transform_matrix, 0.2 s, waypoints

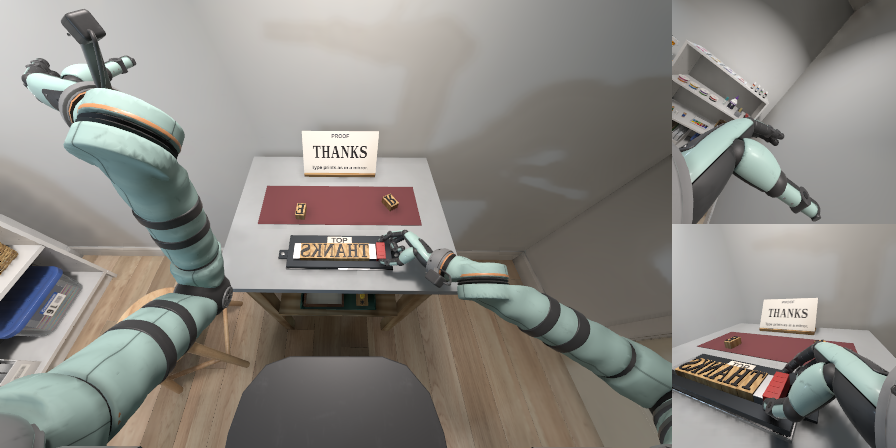R 409 -108 33, 7 76 -64, 99 -1 10, 21, tips 13 17 104, 12 64 105, 6 37 53. L 513 333 369, 98 21 -3, 21 -98 0, 81, tips 13 10 103, 18 -89 104, 3 -89 105. Base. Head 0 45. Camera 170 -1 500, 56 0 -83, 0 -100 0
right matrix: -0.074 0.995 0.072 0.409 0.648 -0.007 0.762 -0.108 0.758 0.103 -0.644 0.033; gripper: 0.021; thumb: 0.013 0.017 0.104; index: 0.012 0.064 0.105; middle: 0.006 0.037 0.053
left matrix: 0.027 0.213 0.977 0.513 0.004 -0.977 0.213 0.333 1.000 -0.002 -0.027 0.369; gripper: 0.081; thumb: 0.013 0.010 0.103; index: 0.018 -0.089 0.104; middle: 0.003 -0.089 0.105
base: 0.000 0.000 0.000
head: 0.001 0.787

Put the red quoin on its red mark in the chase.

right matrix: -0.016 1.000 0.023 0.410 0.648 -0.007 0.762 -0.108 0.762 0.027 -0.647 0.029; gripper: 0.006; thumb: 0.014 0.033 0.100; index: 0.015 0.045 0.101
left matrix: 0.026 0.213 0.977 0.512 0.004 -0.977 0.213 0.333 1.000 -0.002 -0.026 0.370
head: 0.003 0.787
